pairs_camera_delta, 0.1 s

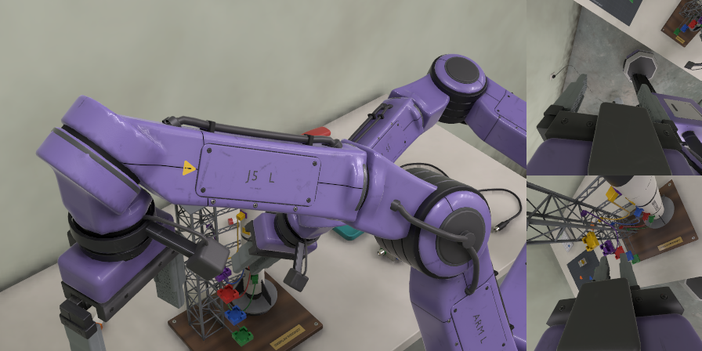R -26 139 1202, -55 48 69, 82 16 55, 22. L -121 142 710, 1 76 65, 57 -54 62, 94. Camera 1132, -1 -76 -65

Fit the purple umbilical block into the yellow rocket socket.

R: position x=-5 y=+7 z=-5 rotation rx=-0.6 ry=+1.4 rz=-10.9 | L: position x=+0 y=+0 z=+0
